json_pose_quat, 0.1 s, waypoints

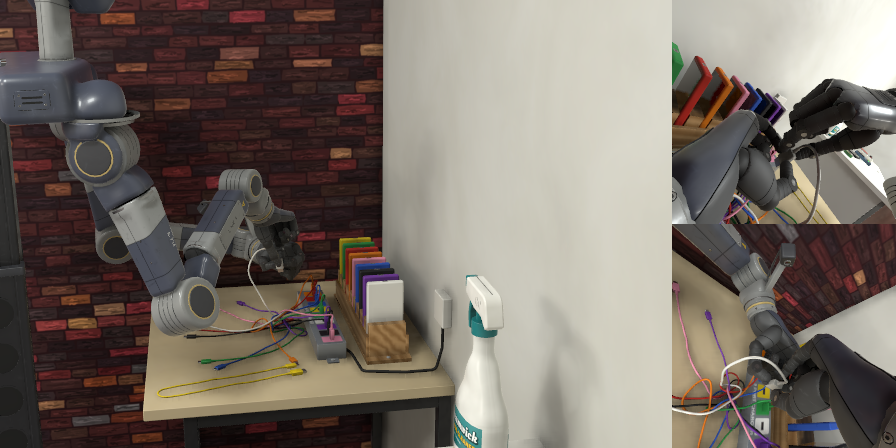R 456 21 168, 28 -2 -96, 52 84 14, 6, tips 15 31 124, 15 62 126, 7 44 74, -10 40 66, -21 39 59. L 455 15 146, -41 -90 -14, -89 42 -17, 4, tips 18 -33 106, 18 -59 108, 6 -45 63, -10 -43 56, -22 -42 51. Base. Camera -71 -1752 739, 34 91 -26, 94 -35 -1
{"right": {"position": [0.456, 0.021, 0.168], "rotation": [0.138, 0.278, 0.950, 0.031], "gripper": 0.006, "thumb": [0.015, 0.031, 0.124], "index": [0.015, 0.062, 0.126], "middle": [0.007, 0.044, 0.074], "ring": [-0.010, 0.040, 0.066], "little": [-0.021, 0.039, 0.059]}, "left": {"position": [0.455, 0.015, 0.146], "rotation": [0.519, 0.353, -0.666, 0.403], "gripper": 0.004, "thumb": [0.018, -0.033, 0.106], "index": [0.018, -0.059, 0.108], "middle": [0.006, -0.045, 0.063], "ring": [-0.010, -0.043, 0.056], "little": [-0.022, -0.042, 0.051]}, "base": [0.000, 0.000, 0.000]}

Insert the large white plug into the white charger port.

{"right": {"position": [0.454, 0.023, 0.166], "rotation": [0.143, 0.277, 0.950, 0.024], "gripper": 0.001, "thumb": [0.015, 0.038, 0.124], "index": [0.016, 0.054, 0.126], "ring": [-0.010, 0.040, 0.065], "little": [-0.022, 0.039, 0.059]}, "left": {"position": [0.454, 0.015, 0.146], "rotation": [0.516, 0.353, -0.668, 0.403], "gripper": 0.000, "thumb": [0.017, -0.039, 0.102], "index": [0.019, -0.052, 0.104], "middle": [0.007, -0.044, 0.063], "ring": [-0.010, -0.042, 0.056], "little": [-0.021, -0.041, 0.051]}, "base": [-0.001, -0.001, 0.000]}
